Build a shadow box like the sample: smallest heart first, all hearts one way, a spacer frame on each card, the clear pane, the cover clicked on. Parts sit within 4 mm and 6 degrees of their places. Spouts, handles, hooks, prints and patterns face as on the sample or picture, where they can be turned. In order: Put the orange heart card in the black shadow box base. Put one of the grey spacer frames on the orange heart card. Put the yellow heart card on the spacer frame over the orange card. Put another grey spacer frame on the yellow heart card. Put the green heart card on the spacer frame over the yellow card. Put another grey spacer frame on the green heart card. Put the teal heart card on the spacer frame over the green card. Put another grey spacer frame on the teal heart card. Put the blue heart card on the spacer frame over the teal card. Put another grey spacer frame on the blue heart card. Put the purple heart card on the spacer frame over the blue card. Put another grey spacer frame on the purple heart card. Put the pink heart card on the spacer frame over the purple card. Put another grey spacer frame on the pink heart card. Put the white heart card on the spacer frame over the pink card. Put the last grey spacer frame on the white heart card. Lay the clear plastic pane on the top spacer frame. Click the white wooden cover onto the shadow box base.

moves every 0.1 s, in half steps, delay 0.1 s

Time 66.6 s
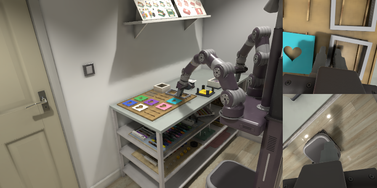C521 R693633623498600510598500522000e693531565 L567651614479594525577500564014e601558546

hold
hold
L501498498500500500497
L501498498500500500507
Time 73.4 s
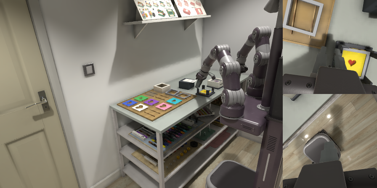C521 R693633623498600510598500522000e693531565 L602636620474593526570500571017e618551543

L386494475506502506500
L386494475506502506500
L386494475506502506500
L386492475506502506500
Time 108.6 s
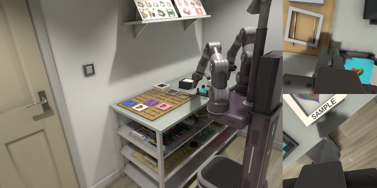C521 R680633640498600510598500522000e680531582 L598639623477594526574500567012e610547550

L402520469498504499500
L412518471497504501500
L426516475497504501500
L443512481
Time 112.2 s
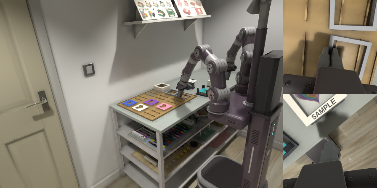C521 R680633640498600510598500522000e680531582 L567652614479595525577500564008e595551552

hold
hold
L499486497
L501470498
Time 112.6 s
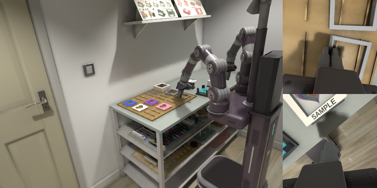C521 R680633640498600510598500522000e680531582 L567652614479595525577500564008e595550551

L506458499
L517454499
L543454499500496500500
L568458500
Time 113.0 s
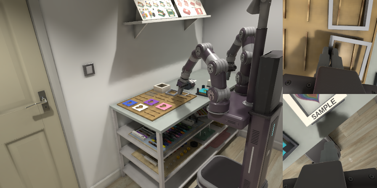C521 R680633640498600510598500522000e680531582 L570644614479595525577500564008e598546547

L586464502500496500500
L596472501500494500500
L599482501501494498500
L596490501501494498500
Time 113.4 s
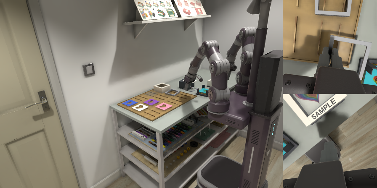C521 R680633640498600510598500522000e680531582 L585638615477594524575501567008e605544545

L589496502
L577498501501496498500
L559500500499496497500
L543500499
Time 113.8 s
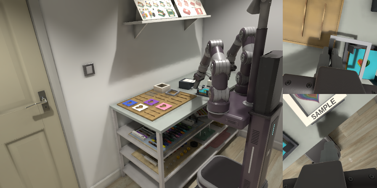C521 R680633640498600510598500522000e680531582 L605636615477594524572500570008e613544545

L527500498500498500500
L517498499
hold
hold
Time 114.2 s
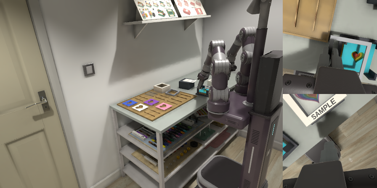C521 R680633640498600510598500522000e680531582 L611636616476594523571500571008e615544545

L498500499
hold
hold
hold
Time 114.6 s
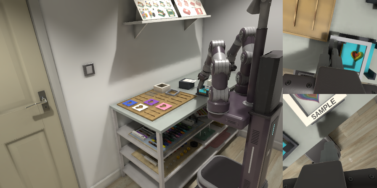C521 R680633640498600510598500522000e680531582 L611637616477594523571500571008e615544545

hold
L510498506
L520500517
L533504530499498497500
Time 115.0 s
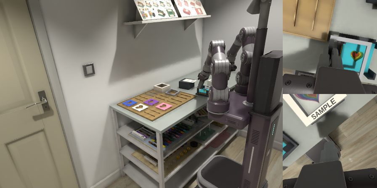C521 R680633640498600510598500522000e680531582 L612636617476594523571500571008e616545547

L541510536
L532516527
L516522515
L505526503
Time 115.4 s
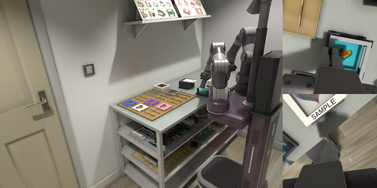C521 R680633640498600510598500522000e680531582 L619639623477595522570500571008e619549553

L501530498
L499530497
L498528499
L498520499
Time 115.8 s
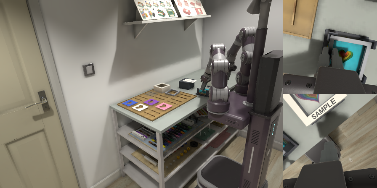C521 R680633640498600510598500522000e680531581 L619645624477595523570500571008e620551555

L499512497
L499504497
hold
hold
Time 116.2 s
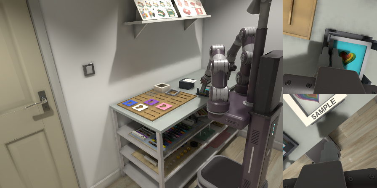C521 R680633640498600510598500522000e680531581 L619648624477595523570500571008e620553556

L499498497500500500510
L499498497500500500509
hold
hold
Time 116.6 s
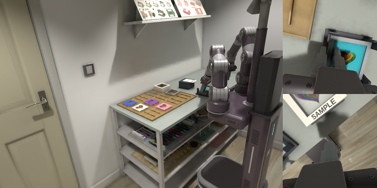C521 R680633640498600510598500522000e680531581 L619648624477595523570500571017e620553556

hold
hold
hold
hold
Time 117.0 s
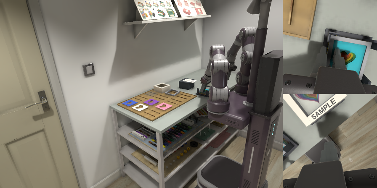C521 R680633640498600510598500522000e680531581 L619648624477595523570500571017e620553556

hold
hold
hold
hold
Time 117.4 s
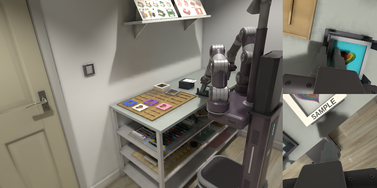C521 R680633640498600510598500522000e680531581 L619648624477595523570500571017e620553556

hold
hold
hold
hold
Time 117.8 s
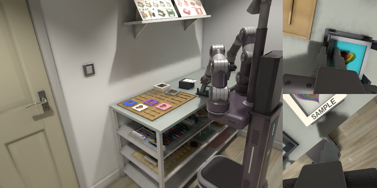C521 R680633640498600510598500522000e680531581 L619648624477595523570500571017e620553556

L500484500500500500516
L498466499
L497450498
L490446496
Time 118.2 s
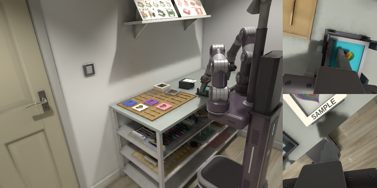C521 R680633640498600510598500522000e680531581 L619645624477595523570500571033e620551555

L465460495
L438480494502500501500
L410496493
L392502491501502503500
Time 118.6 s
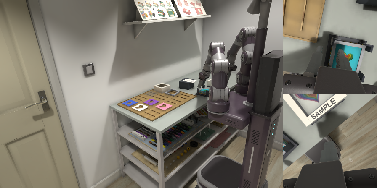C521 R680633640498600510598500522000e680531582 L612637623477595523570499571033e616547551

L386504490502502504500
L384506489504502505500
L384506489504500505500
L383504490504500505500
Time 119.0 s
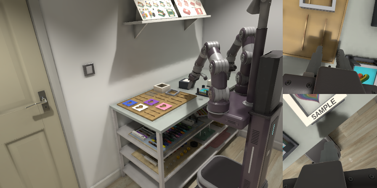C521 R680633640498600510598500522000e680531582 L590638621476594525571499570033e607546549

L382506489504500505500
L382506489504502505500
L383506490506502506500
L383504490506500509500
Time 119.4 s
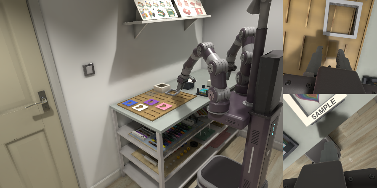C521 R680633640498600510598500522000e680531582 L566640619474593527572499570033e597547549

L383504490506500509500
L383504490507500507500
L382506489507502507500
L383504487506502509500
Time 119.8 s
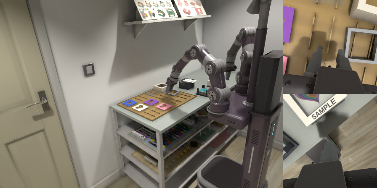C521 R680633640498600510598500522000e680531582 L539641617471590532572499569033e583551550

L384504489508500510500
L383504490508500510500
L383504490508500510500
L382504489510500511500
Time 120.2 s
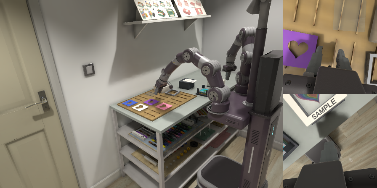C521 R680633640498600510598500522000e680531582 L515642615466587537573500568033e571556550

L383506487511500509500
L384506489511502509500
L383504490510502511500
L386504490511500512500
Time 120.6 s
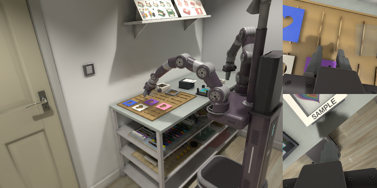C521 R680633640498600510598500522000e680531581 L493644613462583542574499567033e562563549

L399504491511500512500
L413502492510500511500
L434502496507500507500
L454500497506500506500
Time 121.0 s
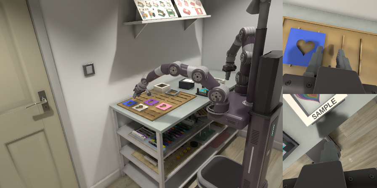C521 R680633640498600510598500522000e680531581 L472645611457577547574500567033e551575548

L472500499
L484498499503500502500
hold
hold
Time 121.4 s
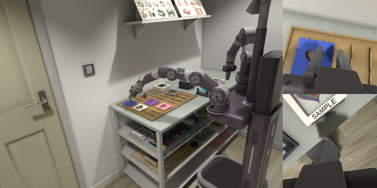C521 R680633640498600510598500522000e680531581 L465645611456575550574500567033e547581547

hold
hold
hold
hold
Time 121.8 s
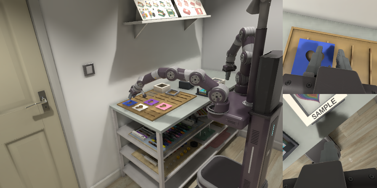C521 R680633640498600510598500522000e680531581 L465645611455574550574500567033e547581547

L503498499
hold
hold
L503496499
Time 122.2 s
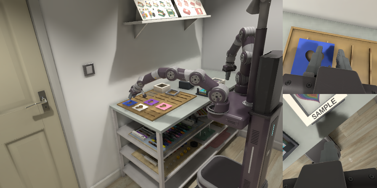C521 R680633640498600510598500522000e680531581 L465645611455574550574500567033e547581547

hold
hold
hold
hold
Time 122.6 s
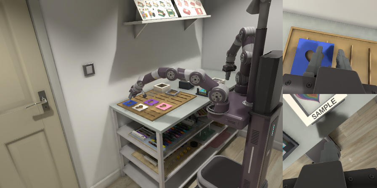C521 R680633640498600510598500522000e680531581 L465645611455574550574500567033e547581547

L501510498
L503520499
L504528498
L504526498
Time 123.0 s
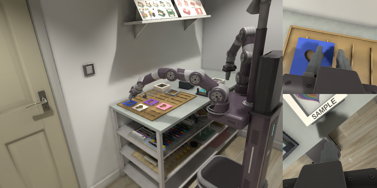C521 R680633640498600510598500522000e680531581 L465648611455574550574500567033e547583548

L501520498
L500512500
hold
hold
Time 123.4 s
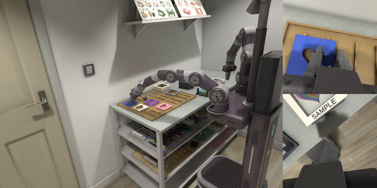C521 R680633640498600510598500522000e680531581 L465652611455574550574500567033e546585548

hold
L501498498500498500490
hold
hold
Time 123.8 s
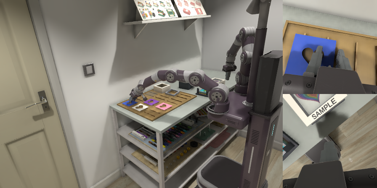C521 R680633640498600510598500522000e680531581 L465652611455574550574500567025e546585548

hold
hold
hold
L504486498
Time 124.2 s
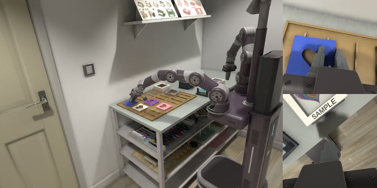C521 R680633640498600510598500522000e680531581 L465652611455574550574500567025e546585548

L508474498498500499500
L530468498495500497500
L550470496493500493500
L540480497493500493500
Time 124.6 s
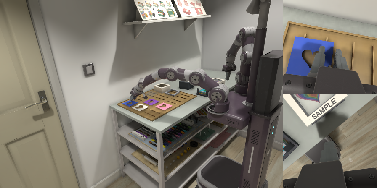C521 R680633640498600510598500522000e680531581 L467649611456575548574500568023e548581548

hold
hold
hold
hold
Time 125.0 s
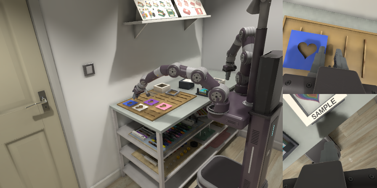C521 R680633640498600510598500522000e680531581 L472646611458578546574500568023e550576548

hold
L492496497498500499510
L481496497496498495500
L474496496494498494500
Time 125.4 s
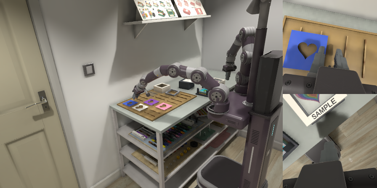C521 R680633640498600510598500522000e680531581 L471646611459579545574500568033e549578549

L475496494493498496500
L482496495495498497500
L489496495497498498500
L495498497498500499500
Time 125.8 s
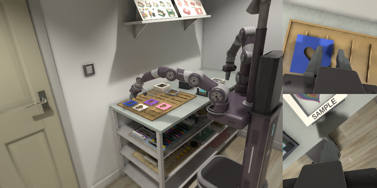C521 R680633640498600510598500522000e680531581 L467646610461582541573500569033e546583550

hold
hold
hold
L501508498
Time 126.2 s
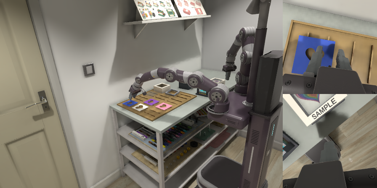C521 R680633640498600510598500522000e680531581 L466646610461583541573500569033e545584550

L501518498
L501524498
L503524499
L503518499
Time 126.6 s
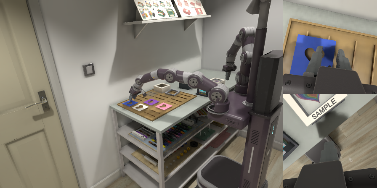C521 R680633640498600510598500522000e680531581 L466649610461583541573500569033e545586550

L503512499
L501504498
hold
hold
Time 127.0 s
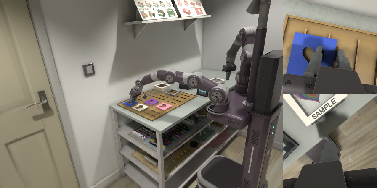C521 R680633640498600510598500522000e680531581 L466653610461583541573500569033e545587550

hold
L501498498500500500490
hold
hold
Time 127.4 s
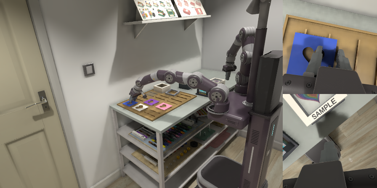C521 R680633640498600510598500522000e680531581 L466652610461583541573500569025e545587550

L503498499
hold
hold
hold
